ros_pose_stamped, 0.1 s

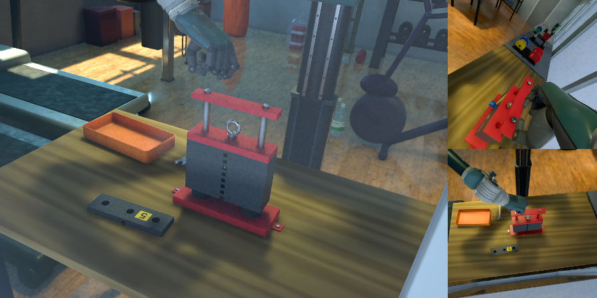R 478 -108 1109, 0 1 -100, -5 100 1, 11, tips 17 28 106, 18 66 108, 6 44 74, -10 40 66, -21 39 60. Base. Camera 1184 241 1395, -80 -35 -49, -44 90 7
pose: {position: {x: 0.4780, y: -0.1080, z: 1.1086}, orientation: {x: 0.024, y: -1.000, z: -0.003, w: 0.001}}
gripper: {position: 0.0113}
thumb: {thumb_x: 0.0174, thumb_y: 0.0283, thumb_z: 0.1061}
index: {index_x: 0.0176, index_y: 0.0655, index_z: 0.1077}
middle: {middle_x: 0.0063, middle_y: 0.0437, middle_z: 0.0741}
ring: {ring_x: -0.0098, ring_y: 0.0404, ring_z: 0.0661}
little: {little_x: -0.0215, little_y: 0.0392, little_z: 0.0597}
base: {forward: 0.0000, left: 0.0000, turn_left: 0.000}

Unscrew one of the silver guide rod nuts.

pose: {position: {x: 0.4826, y: -0.1109, z: 1.0986}, orientation: {x: -0.046, y: -0.999, z: -0.004, w: 0.000}}
gripper: {position: 0.0111}
thumb: {thumb_x: 0.0174, thumb_y: 0.0281, thumb_z: 0.1062}
index: {index_x: 0.0171, index_y: 0.0656, index_z: 0.1081}
middle: {middle_x: 0.0062, middle_y: 0.0437, middle_z: 0.0740}
ring: {ring_x: -0.0098, ring_y: 0.0404, ring_z: 0.0662}
little: {little_x: -0.0213, little_y: 0.0392, little_z: 0.0598}
